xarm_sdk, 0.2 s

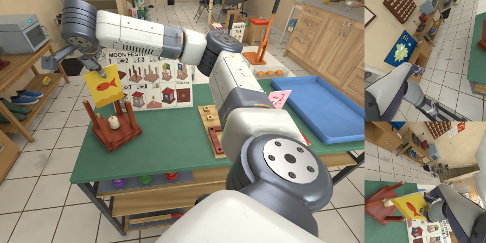R 621 -337 332, 5 -38 -92, 99 -6 8, 0, tips 16 38 124, 23 53 125, 7 51 125, -10 43 56, -22 42 51. L 595 53 273, 0 0 -100, -100 0 0, 96, tips 15 12 123, 21 -106 124, 4 -106 125, -13 -107 122, -28 -104 102. Base. Head -54 44. Camera 99 -66 621, 42 -58 -69, -81 -58 0
right.set_servo_cartesian([621.0, -336.6, 332.3, 174.8, 21.9, 84.6])
right.set_gripper_position(0)
right.move_thumb(15.6, 38.0, 123.9)
right.move_index(23.4, 53.0, 125.0)
right.move_middle(6.7, 50.5, 125.1)
right.move_ring(-10.3, 43.0, 55.6)
right.move_little(-21.9, 41.9, 51.0)
left.set_servo_cartesian([594.7, 52.9, 273.2, 179.9, 0.0, -89.9])
left.set_gripper_position(850)
left.move_thumb(15.0, 12.0, 123.1)
left.move_index(21.1, -105.6, 124.2)
left.move_middle(4.0, -106.2, 125.3)
left.move_ring(-12.6, -106.9, 121.5)
left.move_little(-28.1, -104.4, 102.2)
base.move(0.0, 0.0, 0.0)
head.move(-54.2, 44.0)

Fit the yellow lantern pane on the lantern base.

right.set_servo_cartesian([621.3, -335.2, 322.3, 174.7, 21.8, 84.7])
right.set_gripper_position(4)
right.move_thumb(14.8, 48.1, 120.6)
right.move_index(22.6, 49.3, 123.7)
right.move_middle(5.8, 44.5, 122.1)
right.move_ring(-10.7, 42.5, 55.9)
right.move_little(-21.2, 41.0, 51.7)
left.set_servo_cartesian([593.8, 52.2, 273.7, 179.9, 0.0, -89.9])
